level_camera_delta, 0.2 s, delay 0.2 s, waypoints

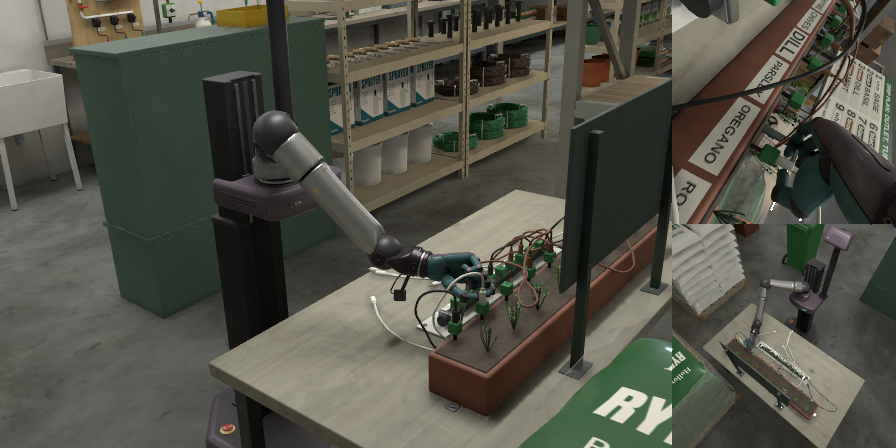R 265 699 1268, 47 20 -86, 87 2 49, 8, tips 16 31 106, 18 64 108, 7 44 67, -11 42 58, -22 41 53. Base. Camera 845, -2 38 93, 100 6 0

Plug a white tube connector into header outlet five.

R485494526500500501501t501500500i500500500m500500506r501497506l501499506 B500499500
